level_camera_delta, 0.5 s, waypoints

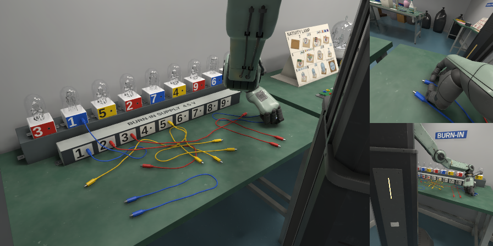R 368 557 954, 33 93 15, 42 0 -91, 0, tips 22 43 127, 26 67 130, 8 52 78, -13 50 71. Base. Camera 554, 0 51 86, 100 0 0

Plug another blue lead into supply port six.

R496475498499500500500t502514493i502486491m500502497r500502496 B500500500
